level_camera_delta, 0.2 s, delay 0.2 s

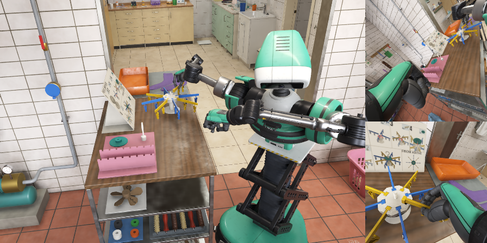R -59 774 1842, -19 94 -30, -88 -2 48, 2, tips 15 38 123, 24 54 125, 6 55 125, -10 43 56, -22 42 50. L 97 601 980, -26 93 25, 69 36 -63, 0, tips 21 -44 80, 17 -48 124, 6 -44 74, -10 -40 66, -22 -39 60. Base. Camera 907, -2 49 87, 100 4 0

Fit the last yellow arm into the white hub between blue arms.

R501510502500500500499t501509497i499495498m500496498r500500500l500500500 L500500499t500500500i500499500m500501500r500500500l500500500 B500500500
